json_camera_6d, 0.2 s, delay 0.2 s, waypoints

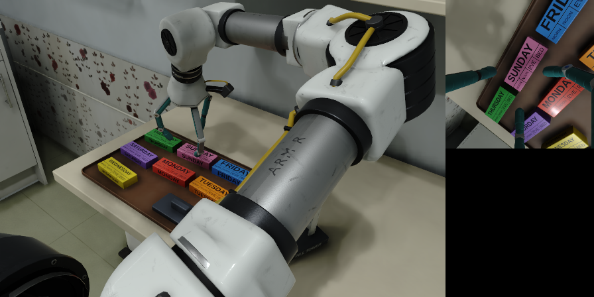R -81 -24 851, -5 60 80, -57 64 -52, 79, tips 0 -46 199, 40 23 199, -40 23 199. Camera 1337, 4 -82 -57
{"arm": {"position": [-0.081, -0.024, 0.851], "rotation": [0.819, 0.483, -0.308, -0.571, 0.637, -0.518], "gripper": 0.079, "thumb": [0.000, -0.046, 0.199], "index": [0.040, 0.023, 0.199], "middle": [-0.040, 0.023, 0.199]}}

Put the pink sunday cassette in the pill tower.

{"arm": {"position": [-0.068, -0.019, 0.860], "rotation": [0.812, 0.459, -0.360, -0.583, 0.663, -0.470], "gripper": 0.079, "thumb": [0.000, -0.046, 0.199], "index": [0.040, 0.024, 0.199], "middle": [-0.040, 0.023, 0.199]}}
